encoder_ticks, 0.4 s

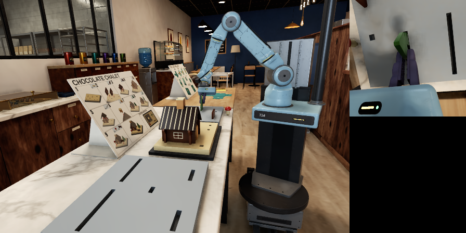R joints 57 38 -15 122 -90 -62 -136, 334 -353 885, 61 23 -76, 36 -93 0, 6. Torso joints 505. Base. Camera 1379 256 1132, -76 -59 -27, -60 80 -5
2692,2478,1873,3435,1029,1337,497,6,505,0,0,2048

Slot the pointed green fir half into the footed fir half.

2685,2456,1869,3433,1013,1332,526,5,505,0,0,2048
